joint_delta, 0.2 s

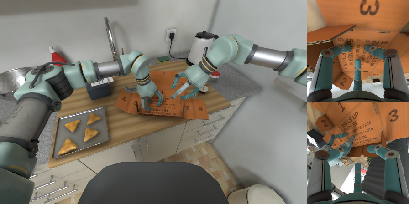R joints 98 45 -95 103 -88 72 10, 503 -105 155, 4 54 -84, -91 -33 -26, 55, tips 0 -36 147, 31 18 146, -31 18 147. L joints 86 19 -90 86 -116 91 69, 531 6 52, 0 -22 -98, 88 47 -10, 42, tips 0 29 146, 25 -13 146, -26 -15 147. Torso joints 402. Base. Head 0 47. Camera 103 0 527, 68 0 -73, 0 -100 0

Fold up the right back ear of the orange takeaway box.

R503513481413485525490501t500500500i500500500m500500500 L489499499492502494495508t500507502i505497502m500500499 B500500500 E499500
